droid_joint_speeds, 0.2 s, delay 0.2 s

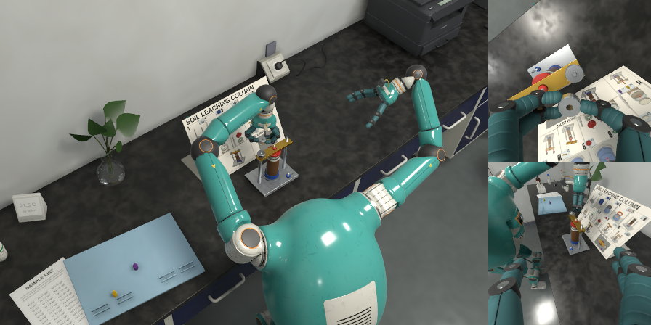R joints 47 85 25 83 137 -108 38, 417 -379 1145, 9 83 -55, 100 -8 4, 126, tips 0 -75 146, 12 74 147, -12 74 147. L joints 133 36 -76 77 -71 98 143, 502 -25 1040, 0 1 -100, 33 94 1, 20, tips 0 21 129, 12 -17 130, -12 -16 130. Torso joints 397. Base. Camera -676 599 2467, 59 -28 -76, -40 -92 2

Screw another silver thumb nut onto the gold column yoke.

[0.00, 0.00, 0.00, 0.00, 0.00, 0.00, 0.00, 0.00, 0.000, 0.000, 0.000, 0.000, 0.000, 0.000, 0.000, 0.000, 0.000, 0.13, -0.64, -0.07, -0.84, -0.01, 0.01, 0.18, 0.96, 0.000, 0.000, 0.000, 0.000, 0.000, 0.000, 0.000, 0.000, 0.000, 0.000, 0.000, 0.000, 0.00]
